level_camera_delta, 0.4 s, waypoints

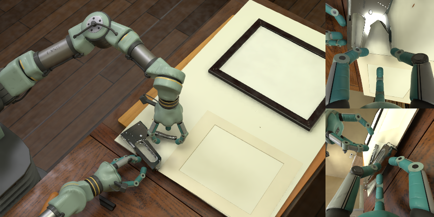R -99 1345 768, 76 20 62, -16 98 -13, 28, tips 0 -4 145, 27 15 146, -26 15 146. L -3 1309 839, -2 99 -14, 4 14 99, 56, tips 0 36 146, 31 -18 147, -31 -18 146. Camera 1394, -1 81 59, 100 1 0

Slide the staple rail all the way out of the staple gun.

R493500512501500498500t500500499i500500500m500500501 L449516482512589492500i500501500m500500500
